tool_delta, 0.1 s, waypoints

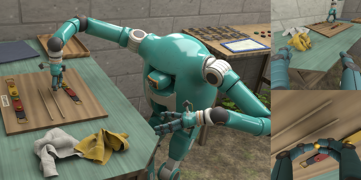R -321 797 1421, 1 100 0, 1 0 100, 8, tips 0 -13 130, 12 12 131, -12 12 131. L 174 746 1119, -92 33 19, 23 8 97, 126, tips 0 75 145, 12 -74 147, -12 -74 147. Base. Camera 850, 4 48 88, 100 -9 0

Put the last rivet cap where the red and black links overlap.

R450500500500500559498t500502499i500498500m500498498 B500500500
